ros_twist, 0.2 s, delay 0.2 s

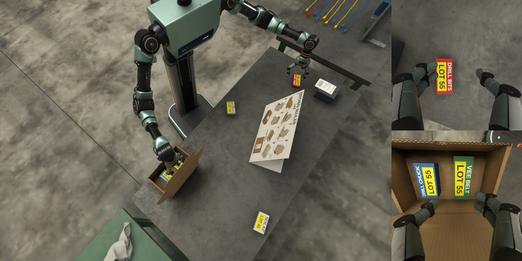R 523 -444 928, 5 5 -100, -33 94 3, 67, tips 0 -43 145, 12 42 147, -12 41 147. L 484 538 896, 16 -23 -96, -80 -60 1, 72, tips 0 45 146, 12 -44 147, -12 -44 147. Base. Camera 871 -482 2093, -36 20 -91, 59 81 -6

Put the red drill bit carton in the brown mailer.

right_twist: {linear: {x: 0.000, y: 0.000, z: 0.000}, angular: {x: 0.00, y: 0.00, z: 0.00}}
right_gripper: {position: 0.067}
right_thumb: {thumb_x: 0.000, thumb_y: 0.000, thumb_z: 0.000}
right_index: {index_x: 0.000, index_y: 0.000, index_z: 0.000}
right_middle: {middle_x: 0.000, middle_y: 0.000, middle_z: 0.000}
left_twist: {linear: {x: 0.004, y: 0.006, z: -0.007}, angular: {x: 0.02, y: 0.03, z: 0.03}}
left_gripper: {position: 0.073}
left_thumb: {thumb_x: 0.000, thumb_y: 0.000, thumb_z: 0.000}
left_index: {index_x: 0.000, index_y: 0.000, index_z: 0.000}
left_middle: {middle_x: 0.000, middle_y: 0.000, middle_z: 0.000}
cmd_vel: {linear: {x: 0.000, y: 0.000}, angular: {z: 0.00}}
